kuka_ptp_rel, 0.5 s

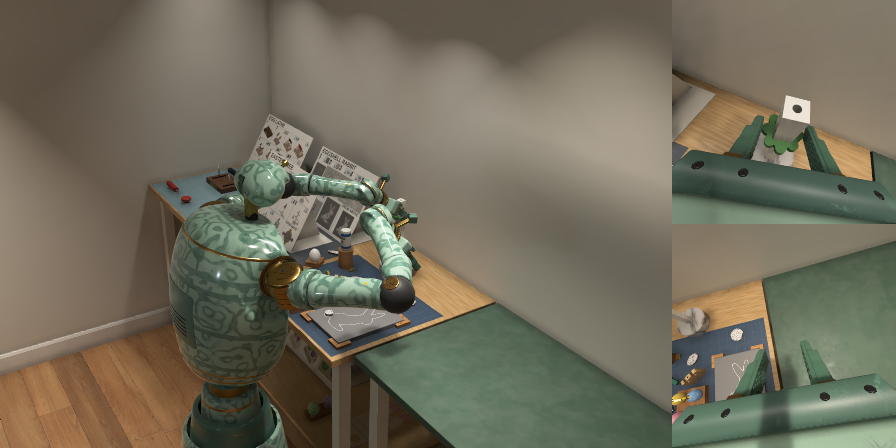R joints 122 64 -83 132 113 -108 104, 486 -254 312, 61 -1 -79, -2 -100 -1, 46. L joints 106 24 -94 72 67 -75 -87, 765 175 234, 78 13 -61, 19 -98 3, 56. Torso joints 250. Base. Camera -736 -1799 1368, 48 77 -43, 85 -53 0

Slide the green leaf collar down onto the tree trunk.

R: PTP_REL {A1 -0.04, A2 0.05, A3 0.01, A4 -0.01, A5 -0.04, A6 0.04, A7 -0.07}
L: PTP_REL {A1 -9.62, A2 -1.89, A3 -2.63, A4 -3.39, A5 -12.00, A6 7.12, A7 5.19}
L: GRIP(45.6)
